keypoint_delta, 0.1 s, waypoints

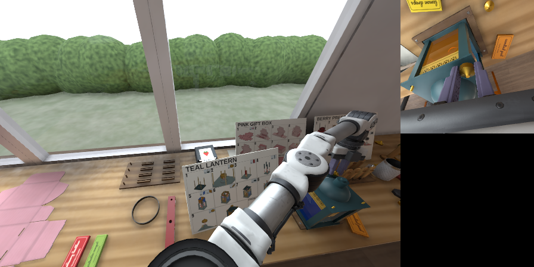R 570 479 338, -2 95 -30, 100 0 -10, 24. Base. Head -7 39. Camera 676, 0 63 78, 100 0 0

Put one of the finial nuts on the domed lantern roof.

R500501501488500501512500500 B500500500 E499500
